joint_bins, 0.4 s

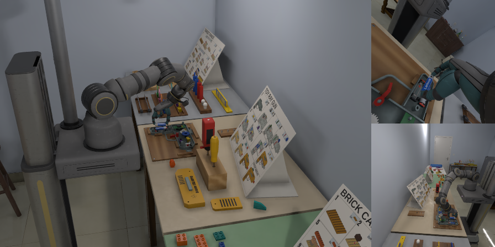R joints -19 74 42 66 -11 79 -128, 312 334 65, -9 0 -100, -100 4 9, 29, tips 13 11 104, 13 67 105, 5 38 53. Torso joints 584. Base. Camera 92 -1269 901, 18 87 -46, 98 -21 -1

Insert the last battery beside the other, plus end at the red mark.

128 128 128 128 128 129 127 44 128 128 128 128 128 128 128 128 128 128 128 128 128
